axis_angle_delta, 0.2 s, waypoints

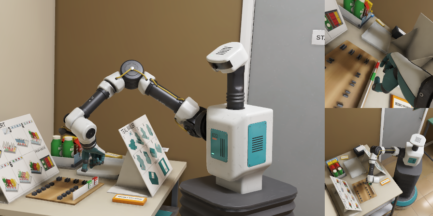R 368 -456 946, 4 -6 -100, -79 -61 0, 20, tips 17 22 106, 17 71 107, 6 44 74, -10 41 66, -22 39 59. Base. Camera 1167 1116 1470, -59 -80 -14, -81 59 5

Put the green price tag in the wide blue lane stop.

position: -0.1 0.3 -2.3; rotation: -0.42 -0.91 0.02 0.6; thumb: 0.0 0.0 0.0; index: 0.0 0.0 0.0; middle: 0.0 0.0 0.0; ring: 0.0 0.0 0.0; little: 0.1 0.0 0.0
base: 0.0 0.0 0.0
